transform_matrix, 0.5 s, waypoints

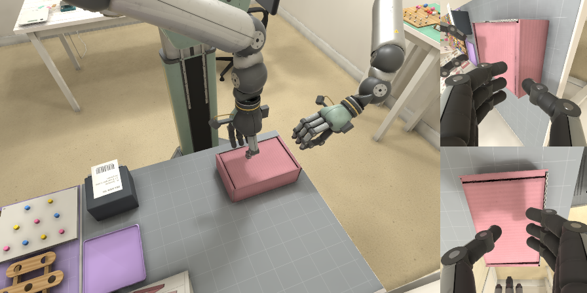R 464 -57 132, 4 -1 -100, -99 11 -4, 33, tips 0 -26 144, 23 25 146, 0 25 146, -23 25 146. L 509 119 106, -9 -79 -61, 16 59 -79, 20, tips 0 21 145, 23 -17 146, 0 -17 146, -23 -17 146. Base. Camera 847 -313 686, -58 27 -77, 45 89 -2
right matrix: -0.107 -0.994 0.040 0.464 -0.994 0.106 -0.005 -0.057 0.001 -0.040 -0.999 0.132; gripper: 0.033; thumb: 0.000 -0.026 0.144; index: 0.023 0.025 0.146; middle: 0.000 0.025 0.146; ring: -0.023 0.025 0.146
left matrix: -0.984 0.155 -0.091 0.509 0.166 0.591 -0.790 0.119 -0.069 -0.792 -0.607 0.106; gripper: 0.020; thumb: 0.000 0.021 0.145; index: 0.023 -0.017 0.146; middle: 0.000 -0.017 0.146; ring: -0.023 -0.017 0.146
base: 0.000 0.000 0.000

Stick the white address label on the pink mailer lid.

right matrix: -0.108 -0.918 0.382 0.511 -0.994 0.097 -0.049 -0.152 0.008 -0.385 -0.923 0.138; gripper: 0.028; thumb: 0.000 -0.022 0.144; index: 0.023 0.023 0.147; middle: 0.000 0.023 0.147; ring: -0.023 0.023 0.147
left matrix: -0.880 0.452 -0.145 0.556 0.436 0.649 -0.623 0.147 -0.188 -0.612 -0.768 0.117; gripper: 0.025; thumb: 0.000 0.022 0.145; index: 0.023 -0.020 0.147; middle: 0.000 -0.020 0.146; ring: -0.023 -0.021 0.147
